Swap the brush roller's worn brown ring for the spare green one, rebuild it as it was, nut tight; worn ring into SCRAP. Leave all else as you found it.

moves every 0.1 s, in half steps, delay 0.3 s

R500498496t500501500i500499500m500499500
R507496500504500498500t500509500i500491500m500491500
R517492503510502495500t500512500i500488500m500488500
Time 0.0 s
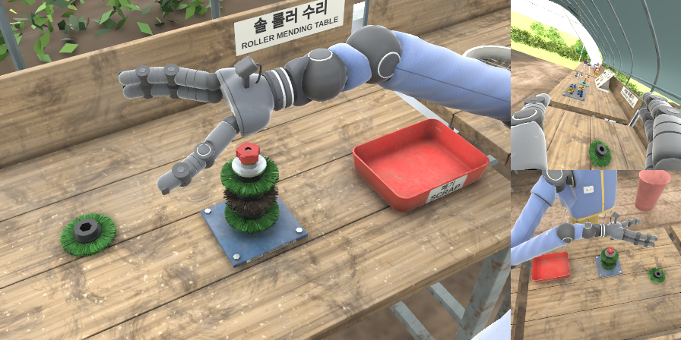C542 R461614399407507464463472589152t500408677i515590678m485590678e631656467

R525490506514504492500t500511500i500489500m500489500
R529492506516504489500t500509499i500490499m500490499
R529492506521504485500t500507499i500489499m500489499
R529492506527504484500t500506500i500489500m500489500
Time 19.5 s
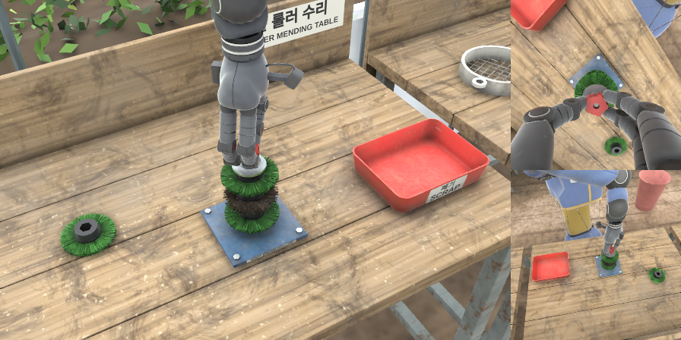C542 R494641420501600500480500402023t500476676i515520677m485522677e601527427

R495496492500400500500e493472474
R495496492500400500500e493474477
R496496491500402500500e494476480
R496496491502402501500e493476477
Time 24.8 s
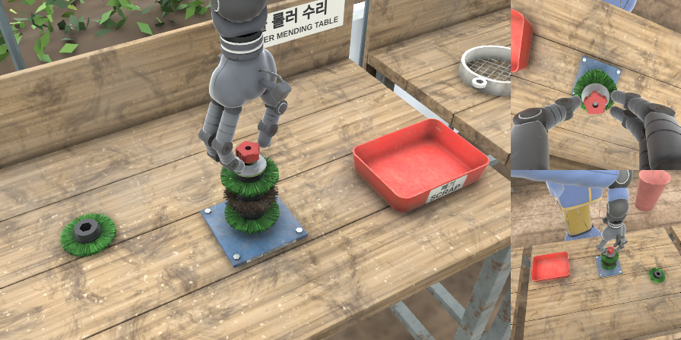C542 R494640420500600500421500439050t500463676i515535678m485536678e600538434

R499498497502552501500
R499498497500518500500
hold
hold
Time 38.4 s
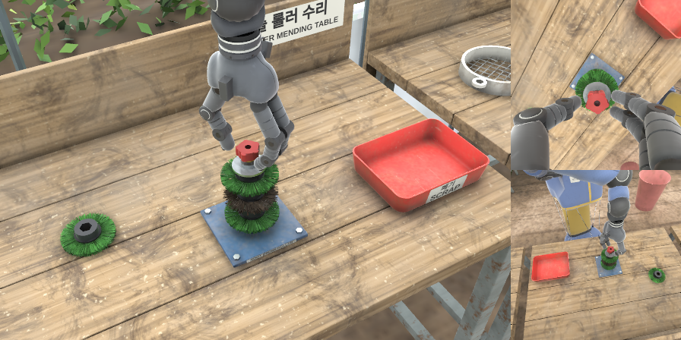C542 R493639419500600500580500440050t500464677i515536678m485536678e600525426

R501496498500596500500
R500496496500594500500
R502498497500594500500e499526516
R502498497500594500500
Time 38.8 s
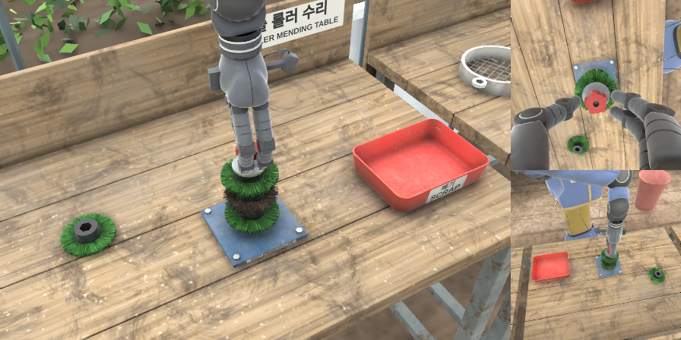C542 R494640420500600500517500401050t500464677i515536678m485536678e600531429

R500498496500594500500e499522513
R500498496500590500500
R500498496500586500500e501510506
R500498496500588500500e501490494
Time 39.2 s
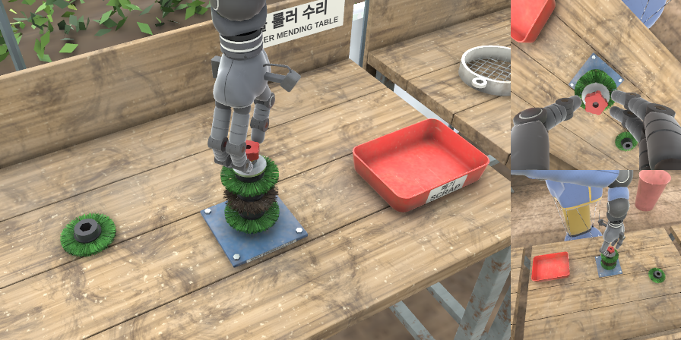C542 R494639420500600500447500415050t500464677i515536678m485536678e601536433

R500496496500590500500
R500496496502586501500e500514507
R501500498500554500500
hold
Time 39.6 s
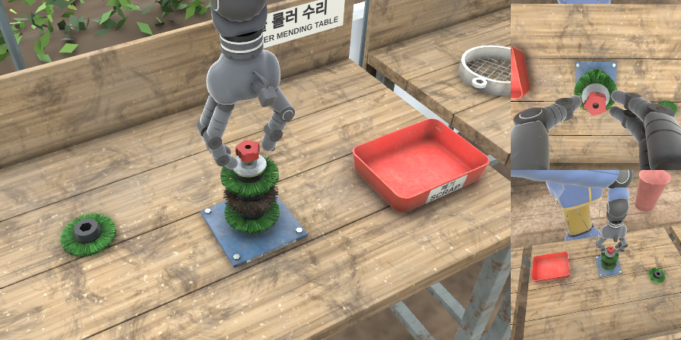C542 R494640419500600500405500468050t500464677i515536678m485536678e601536433

hold
hold
Rt500508500i500491500m500492500e499494497
R499496497502498501500t500512500i500488500m500488500e503484492
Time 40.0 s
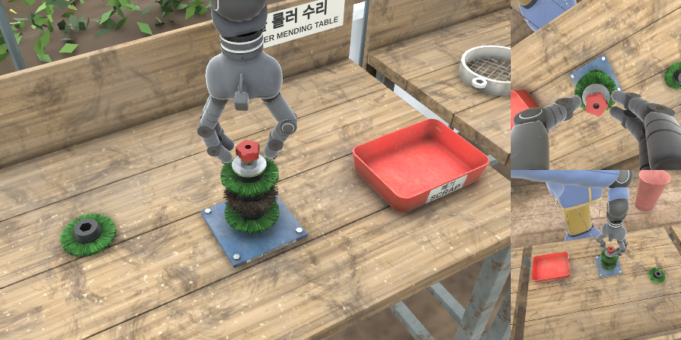C542 R494640419501600500400501509050t500464677i515536678m485536678e600538434

Rt500512500i500487500m500488500e501482491
R500498496500498500500t500512500i500487500m500488500
R499496497500494500500t500501500i500499500m500501500
R498498499500484500500t500505498i500498499m500498499
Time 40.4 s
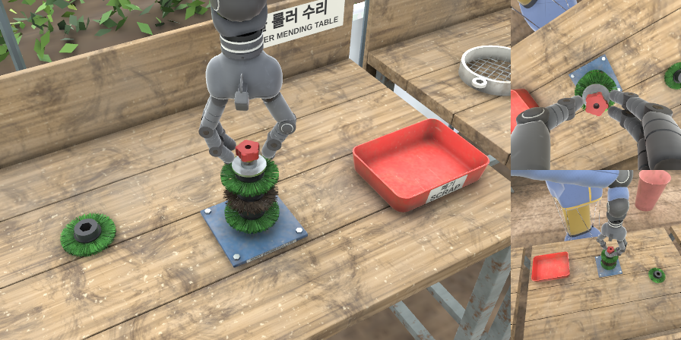C542 R494640419500600500400500508038t500469677i515530678m485530678e601536433

R499498497500452500500t500510495i500496497m500494497
R499498497500420500500t500507497i500497498m500496498
R499496497500404500500
R497496498500402500500t500508497i500497499m500496499e497482486
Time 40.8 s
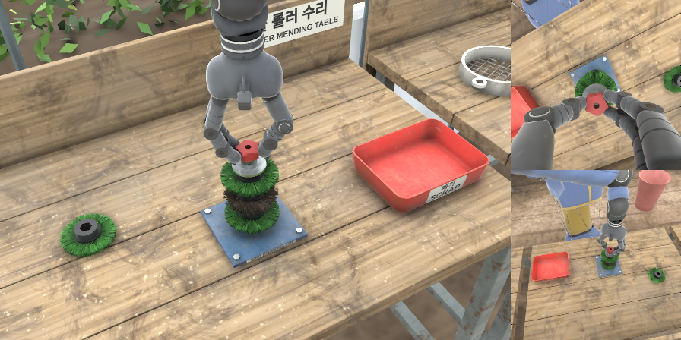C542 R494639419500600500400500502027t500474677i515522678m485525678e601534432

R497496498500402500500t500509496i500495498m500495498
R497494498502402501500t500511496i500495498m500495498
R495496497502402501500t500514495i500493498m500494498e496476483
R496494495501402498500
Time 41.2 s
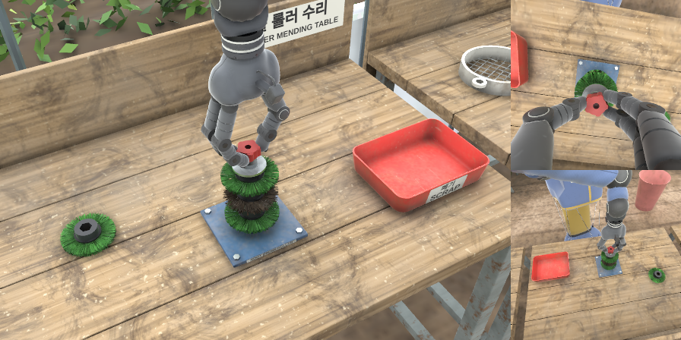C542 R494640420500600500420500440024t500475676i515521677m485523677e601531430

R496494495501402498500t500515495i500492498m500493499
R496494495500402500500e497478482
R497494493500402500500
R495496492502402501500i500491497e495474478
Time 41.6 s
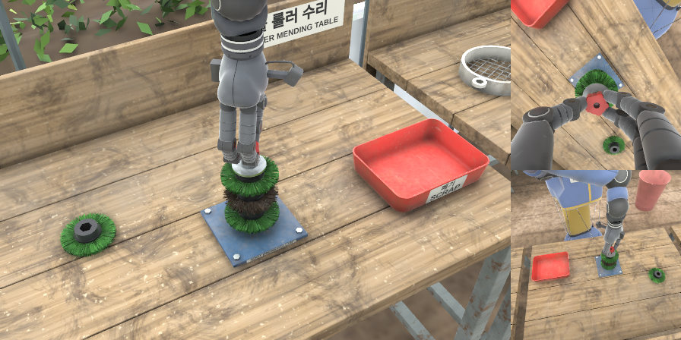C542 R494640420500600500482500402022t500476676i515520677m485521676e600525426

R495496492502400501500e493474477
R495496492500400500500e493476477
R495496492500402500500e493476477
R498496492500402500500e493476477
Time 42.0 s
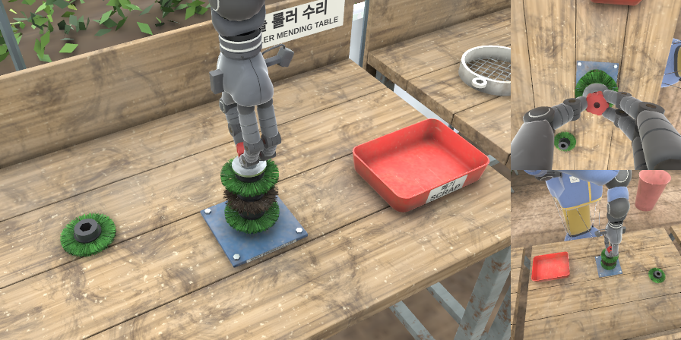C542 R494640420500600500554500416022t500477676i515521677m485521677e600519421

R498496492500402500500
R498496492502402501500
R498496492502400501500e493474470
R498496492500398500500
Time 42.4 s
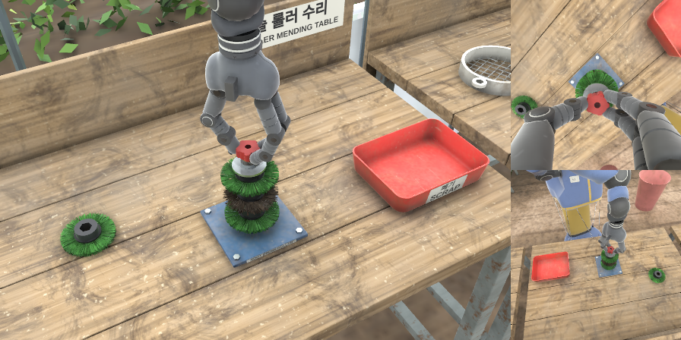C542 R494640420501600500597499475022t500477676i515521677m485522677e598513415

R500496493500396500500
R500496493500396500500e490474468
R499496494500398500500t500511496i500488496m500490497
R499496494500398500500
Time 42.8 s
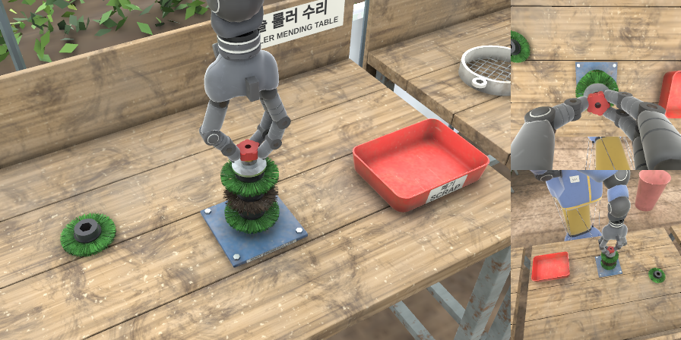C542 R493639419501600500588499548022t500478676i515522677m485522677e596507408

R500496496499400502500e490478468
R498496496499406502500
R498494496500438500500e495496492
R498492496500476500500e505510515
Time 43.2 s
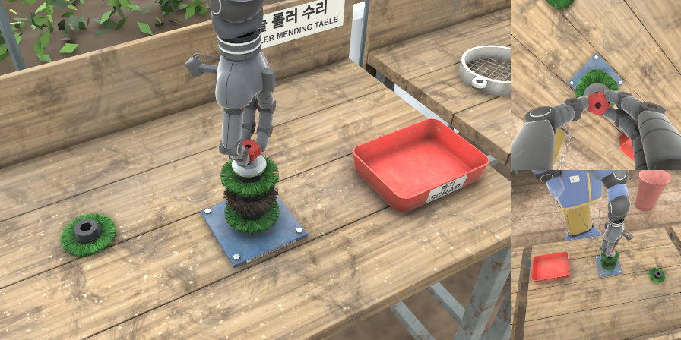C542 R494639419501600501528499596022t500479676i515522677m485523677e594501400

R498488496e508512521
R498484496e509510520
R498486496e505508515
hold
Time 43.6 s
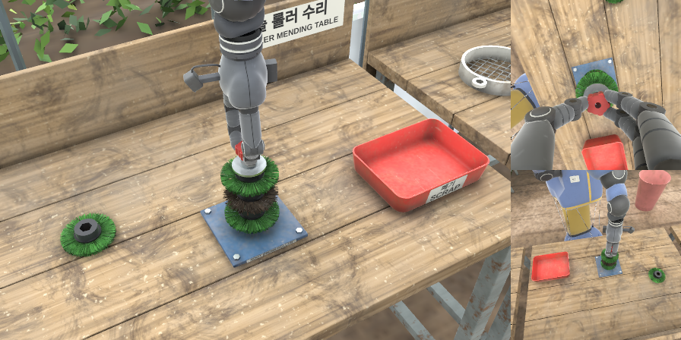C542 R494639419501600500482500598022t500478676i515522677m485522677e594498397

hold
R498482496500502500500e506510513
R498466499500506500500e517516525
R507456516500516500500e528524541
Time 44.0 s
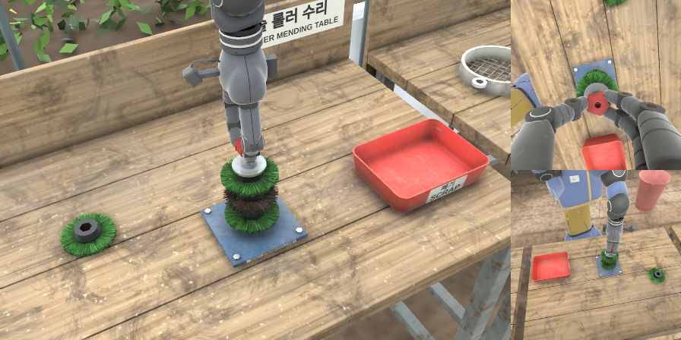C542 R494637419500600500482500598022t500478676i515522677m485522677e595499399

R517458537500528500500t500507498i500492498m500495499e535536557
R525470563500546500500t500508497m500494498e540556576
R533486579500562500500t500509497i500491497m500493498e537564577
R534502585500574500500t500511496i500489496m500491497e530564568
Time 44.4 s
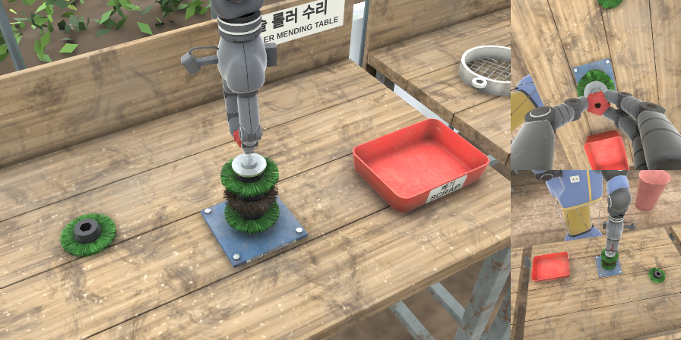C542 R494631421500600500488500599022t500478676i515522677m485522677e599502404

R531514578500578500500t500512495e524570567
R529528570501580498500e517568560
R527542562501582498500e510560549
R519554552503582499500e509558543
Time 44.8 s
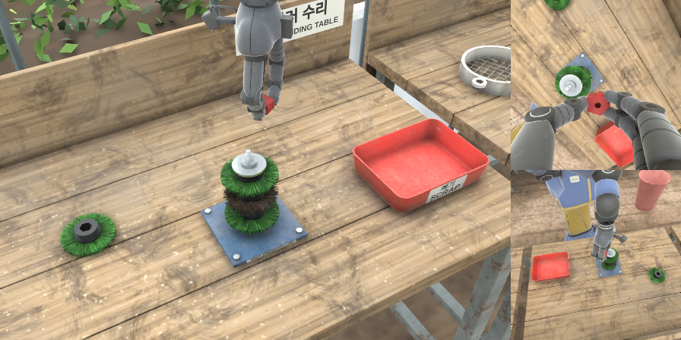C542 R501628437499600500532501595022t500478676i515522677m485522677e609514419

R516564543502582501500e505560541
R514572535500582500500
R512578526500582500500
R507586519502580501500
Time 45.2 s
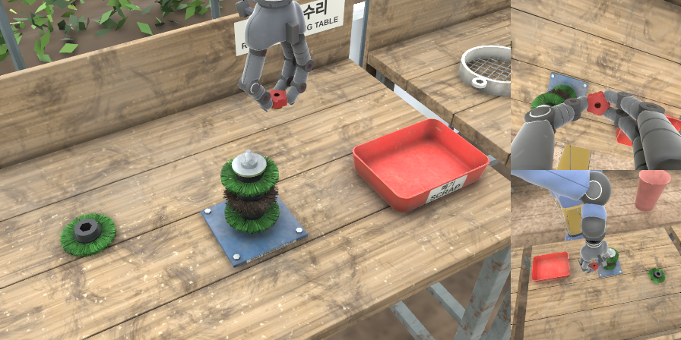C542 R506636451500600500576500564022t500478676i515522677m485522677e613527431

R506592513502576501500
R504586505502564501500
R503578502502548501500e495554523
R500564500500530500500
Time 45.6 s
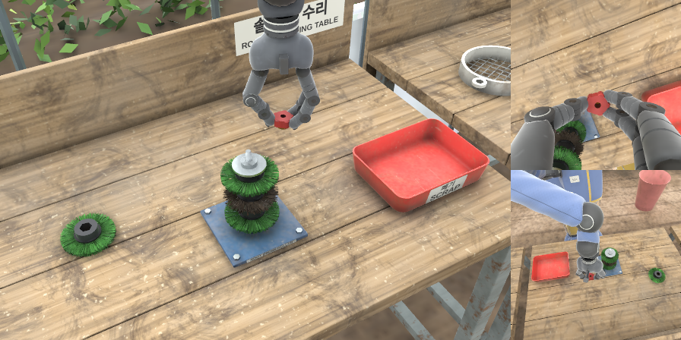C542 R510656459500600500600500499022t500478676i515522677m485522677e614542439

R499550497500516500500
R499536497t500509497i500491497m500493498
R501522498t500507498i500492498m500495498
R502510497
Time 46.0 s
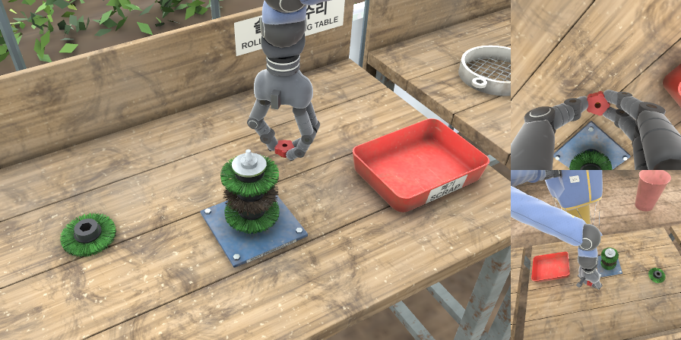C542 R510673460500600500593500464022t500478676i515522677m485522677e613554445

hold
R499496497
hold
hold
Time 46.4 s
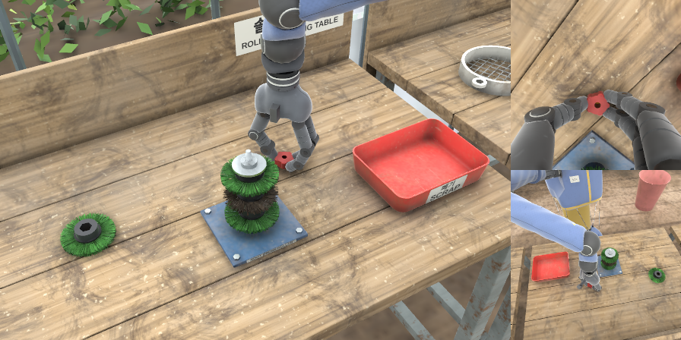C542 R510681460500600500591500460022t500477676i515522677m485522677e612558446

hold
Rt500504499i500496499m500497500
Rt500500499i500499500m500499500
Rt500498500i500502500m500502500
Rt500497500i500503500m500503500
Rt500497500i500504500m500504500
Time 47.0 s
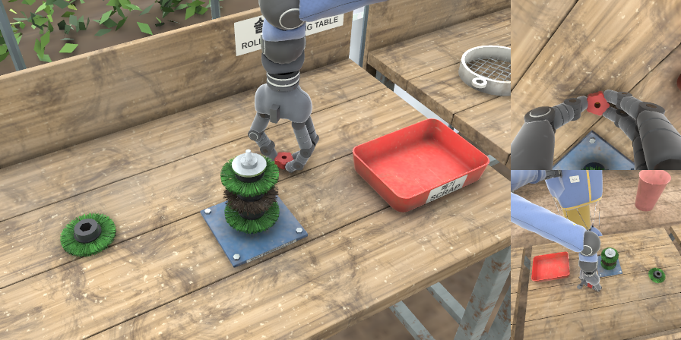C542 R510681460500600500592500460023t500477676i515522678m485522677e612558446

Rt500494500i500507500m500507500
hold
Rt500496500m500504500
hold
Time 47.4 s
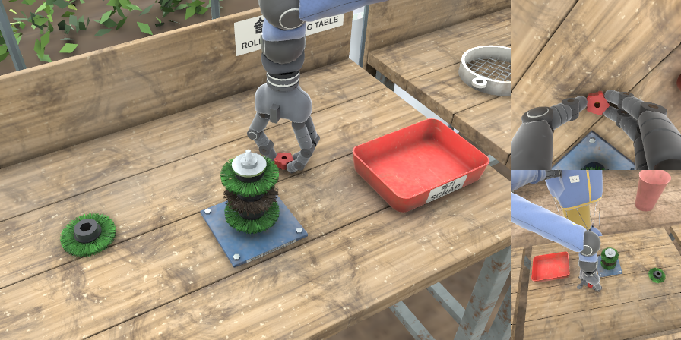C542 R510681460500600500592500460029t500473676i515525678m485526677e612558446

Rt500499500
hold
R499496497
R499488497m500500501
R499476497502502501500
R502456497506508506500
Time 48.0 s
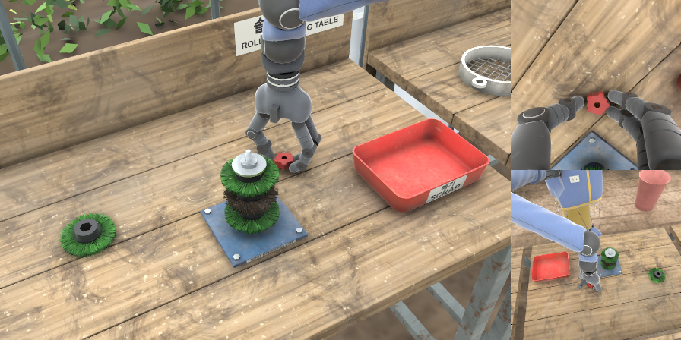C542 R510681460500600500592500460039t500468676i515530678m485530677e612558446

R503436495511516512500
R503418492520528522500e563470497
R501406487525540532500e582468497
R500398481525550539500e585476496
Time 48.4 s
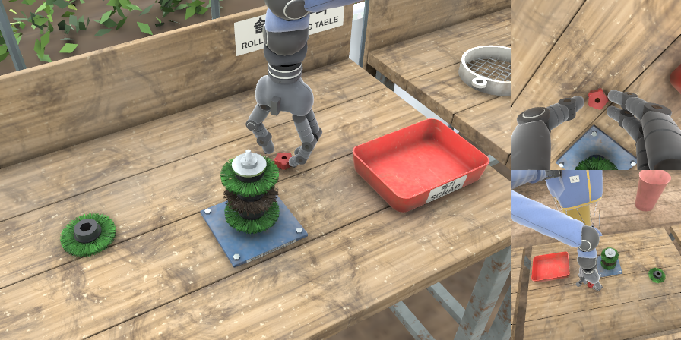C542 R510674460497600503590504456040t500468676i515530678m485530678e615555446

R496398476518556542500e571482495
R491404469506560536500e542482493
R487408461489562529500e514476490
R479418451480562525500e496474488
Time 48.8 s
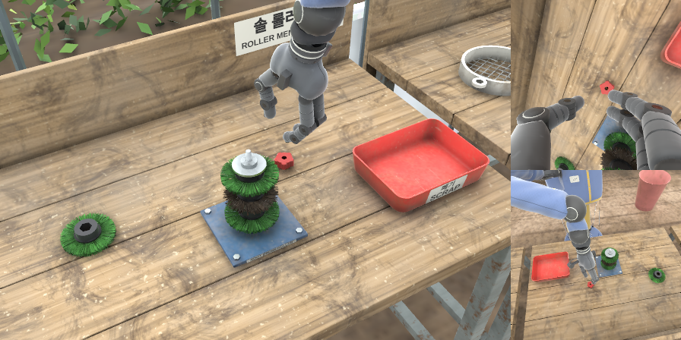C542 R510653458477594525566534433040t500468676i515530678m485530678e632548444

R477432443477558521500e485472486
R475446435476556520500e480454476
R473460426476556520500e473458476
R468472419473554514500e456470480
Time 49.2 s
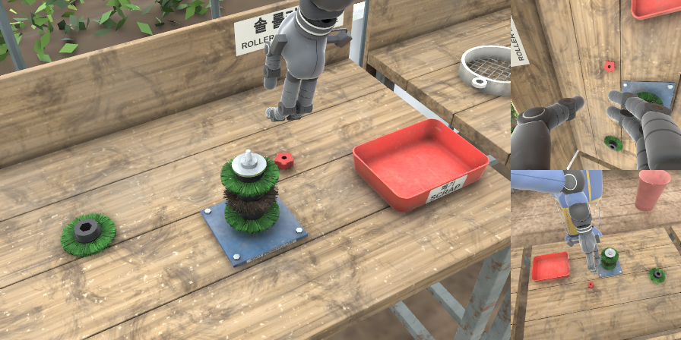C542 R506634449470590531519537409040t500468676i515530678m485530678e637542442

R465488417466552502500e434462470
R464502421462548488500e416464469
R468516431463542479500e405472467
R476532452470534477500e410484470
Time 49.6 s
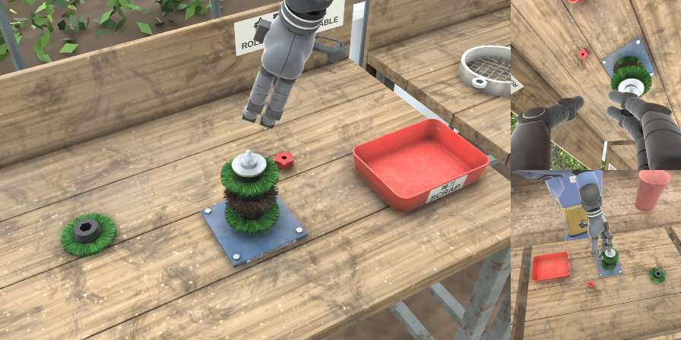C542 R500627433471593525476518405040t500468676i515530678m485530678e630533436

R487544475477526476500e424508486
R496550491482518479500
R498548499489514488500
R500540500494508494500
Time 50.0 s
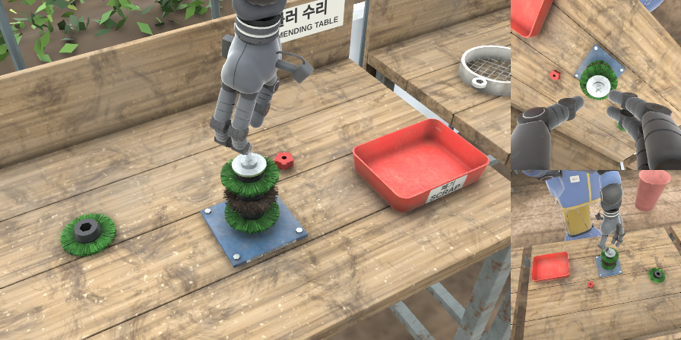C542 R494632420491599508449502414040t500468676i515530678m485530678e610525428

R502528497498504496500
R500516496
R499506497
R499500497
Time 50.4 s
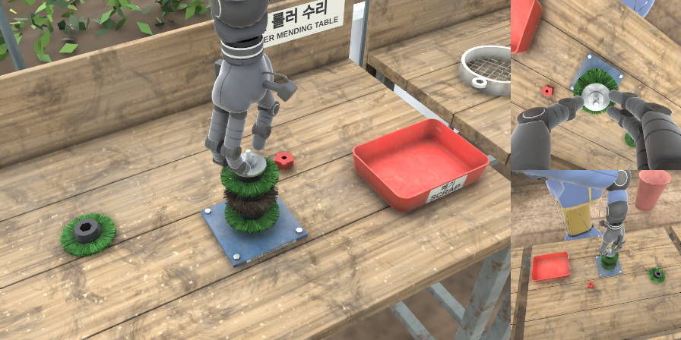C542 R494643420500600500442500419040t500468676i515530678m485530678e601531430

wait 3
R499500497t500499501
R499502497
hold
hold
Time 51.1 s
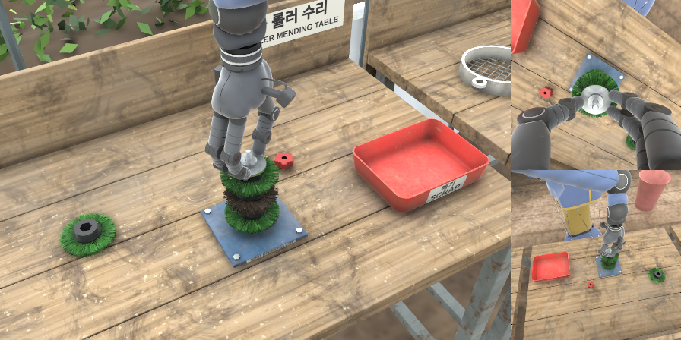C542 R494645420500600500441500419040t500468676i515530678m485530678e600532430

R499500497t500508500m500491500
R499498497t500512500m500487500
Rt500513500m500500499
R502500497t500506499m500498499
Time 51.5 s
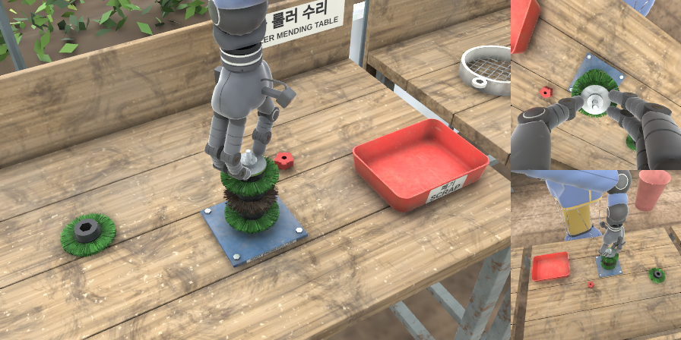C542 R494645420500600500441500419040t500468677i515530678m485530678e599532430

Rt500505497i500496499m500494497
Rt500509495i500492498m500488497
Rt500512495i500489498m500485496
hold
